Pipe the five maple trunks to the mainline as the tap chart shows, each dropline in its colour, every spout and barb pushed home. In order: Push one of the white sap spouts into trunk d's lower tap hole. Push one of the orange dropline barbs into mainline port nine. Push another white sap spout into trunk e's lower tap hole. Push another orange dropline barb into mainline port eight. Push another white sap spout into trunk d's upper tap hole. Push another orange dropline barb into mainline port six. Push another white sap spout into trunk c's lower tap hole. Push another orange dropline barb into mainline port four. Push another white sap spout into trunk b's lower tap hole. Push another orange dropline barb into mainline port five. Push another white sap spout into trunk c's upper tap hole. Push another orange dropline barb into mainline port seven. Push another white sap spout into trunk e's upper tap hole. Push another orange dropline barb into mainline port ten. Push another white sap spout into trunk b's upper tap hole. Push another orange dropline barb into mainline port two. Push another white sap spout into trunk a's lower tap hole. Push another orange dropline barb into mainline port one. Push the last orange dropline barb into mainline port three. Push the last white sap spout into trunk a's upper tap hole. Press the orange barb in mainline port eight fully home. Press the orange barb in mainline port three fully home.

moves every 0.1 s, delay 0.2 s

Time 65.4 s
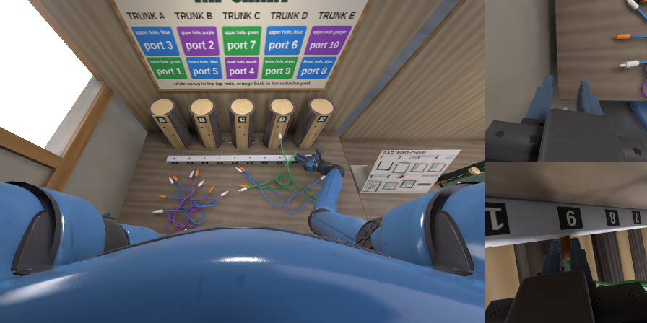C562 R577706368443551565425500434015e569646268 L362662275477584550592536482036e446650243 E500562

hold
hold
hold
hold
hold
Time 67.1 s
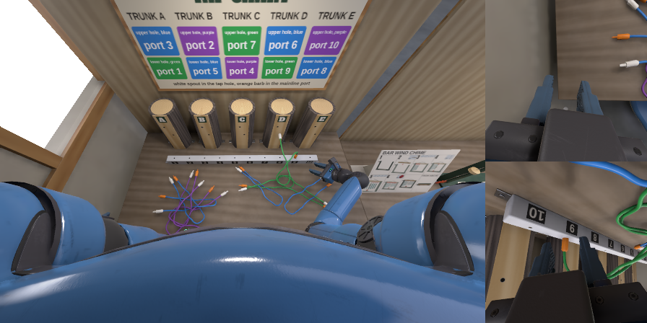C562 R595700347458570557440526424037e565649257 L362662275477584550592536483036e446650244 E500562

R510503494496485472500
R510502494495485472500
R511501494495485473500
R512499494494484473500
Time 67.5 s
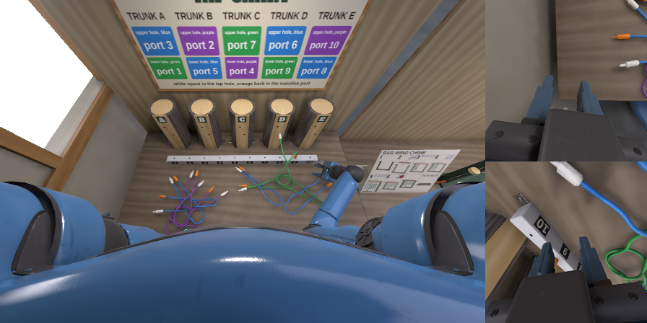C562 R599702344480587546473541413037e562650255 L362662275477584550592536483036e446650243 E500562

R513497494493484473500
R513495495492484474500
R513493495490484475500
R513492495489484475500
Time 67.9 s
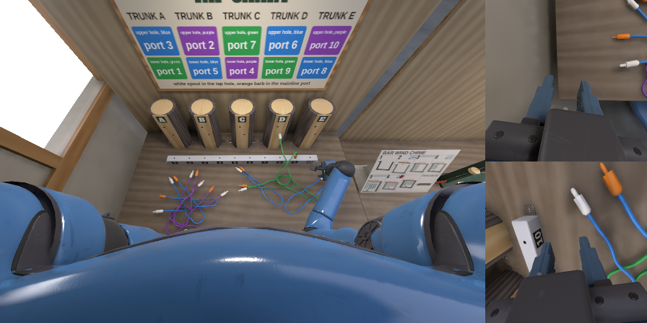C562 R605701342508593537512536407037e559650252 L362662275477584550592536483036e446650243 E500562

R513495496490485476500
R512501496490487479500
R509507496492491485500
R506512497496495492500
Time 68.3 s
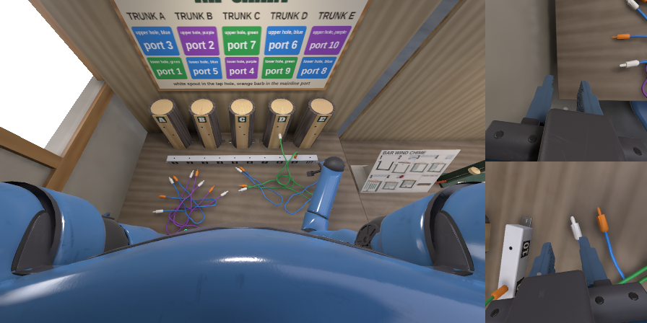C562 R610699340535589528543511411037e557650251 L362662275477584550592536483036e446650243 E500562

R503511498498498497500
R501505499
hold
hold
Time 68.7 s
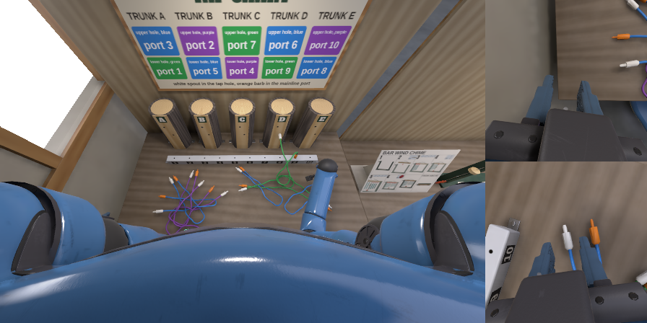C562 R613703339543587525550500414037e556650251 L362662275477584550592536483036e446650243 E500562

R501508501500498500500
R503516502500496500500
R504521502500496501500
R503522502500496501500
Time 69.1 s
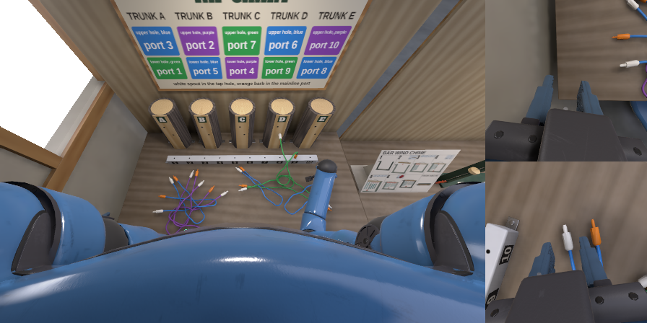C562 R613705339542587526552500415037e557650251 L362662275477584550592536483036e446650243 E500562

R502520501500497500500
R501517500
R500513500
R499509500
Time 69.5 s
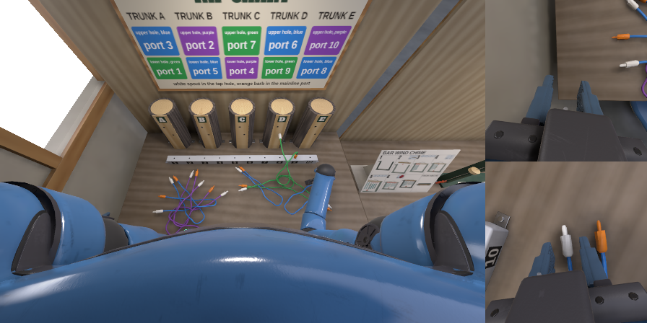C562 R614715340540587528556500417037e557650252 L362662275477584550592536482036e446650243 E500562

R500505500
hold
hold
R500499500500500500463
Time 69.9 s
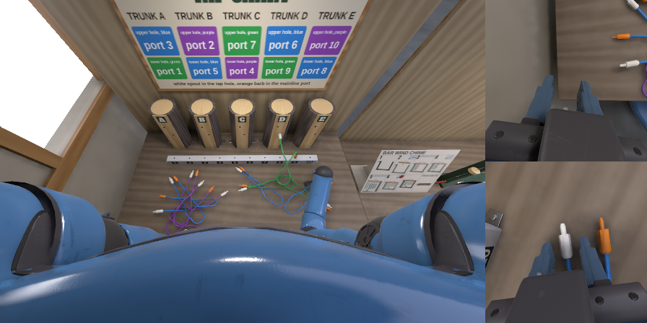C562 R614718340540587528556500417037e558650253 L362662275477584550592536483036e446650243 E500562

hold
hold
hold
hold
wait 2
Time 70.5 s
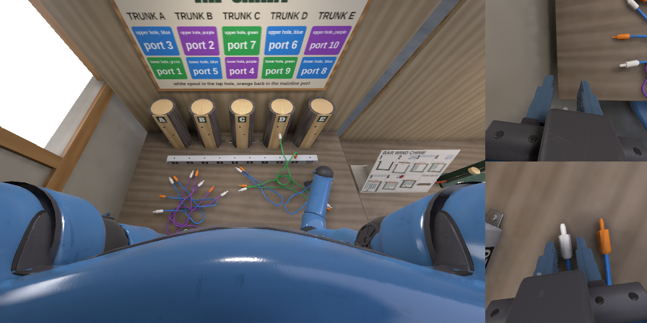C562 R614718340540587528556500417021e558650253 L362662275477584550592536483036e446650243 E500562

hold
hold
hold
R500490500
R499479500500499500500
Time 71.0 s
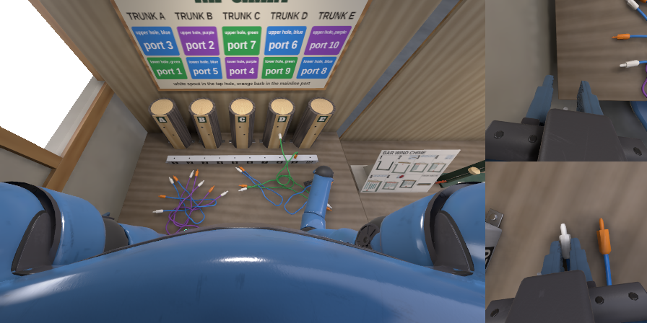C562 R614718340541587528556500417014e558650253 L362662275477584550592536483036e446650243 E500562

R496470500499494500500
R493464499499488501500
R489459498499483501500
R487455498500479501500
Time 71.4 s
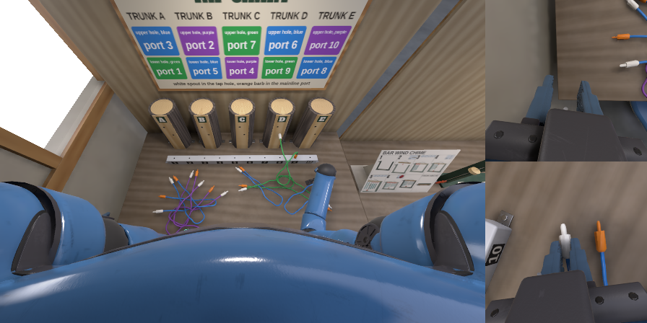C562 R613710340539587529559500420014e557650251 L362662275477584550592536483036e446650243 E500562

R486453497502479501500
R486453496504480503500
R485452492507482505500
R485450489510484508500
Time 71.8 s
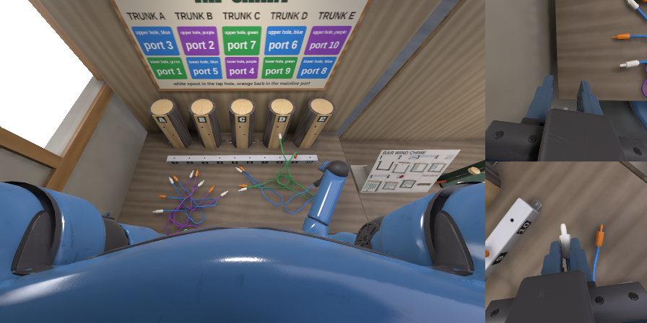C562 R608690339528587540580501440014e554650246 L362662275477584550592536483036e446650243 E500562

R486450486512486511500
R486450485513488512500
R486449484514489513500
R487449484514488513500
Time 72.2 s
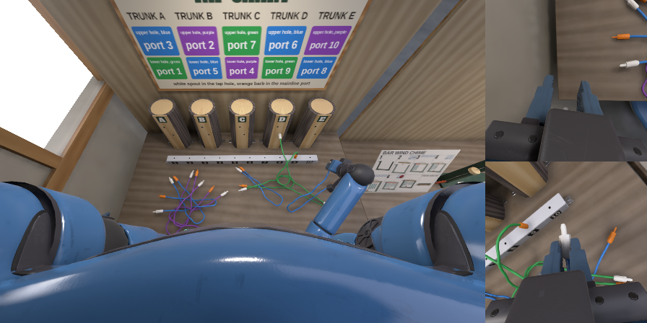C562 R602669334507582556591518463014e552650243 L362662275477584550592536483036e446650243 E500562

R488448486514487511500
R489446487514486510500
R490445489514485508500
R492445490515484506500
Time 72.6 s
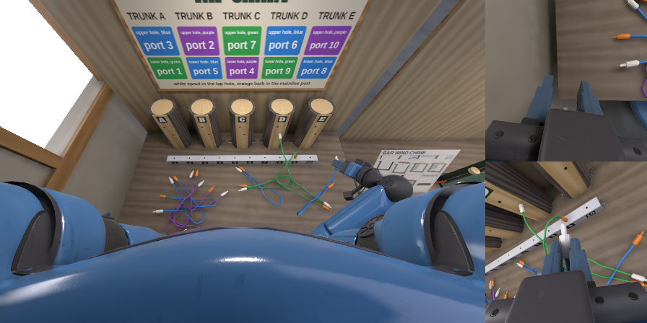C562 R596646327482568571591540486014e554650245 L362662275477584550592536483036e446650244 E500562

R493445493517484505500
R494444494518485504500
R494444495518484502500
R495445495516483501500
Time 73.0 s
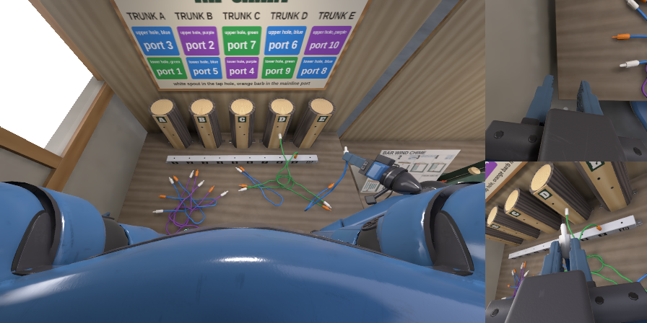C562 R592622323459548577586548517014e565650251 L362662275477584550592536483036e446650243 E500562

R496449495515485501500
R496455495514488502500
R497466497512492502500
R498478498508496501500
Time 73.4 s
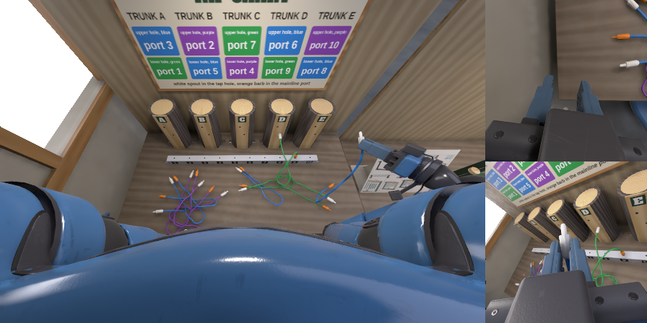C562 R589598320440529575578541547014e581646257 L362662275477584550592536483036e446650243 E500562

R499489499504498501500
hold
R500499500
hold
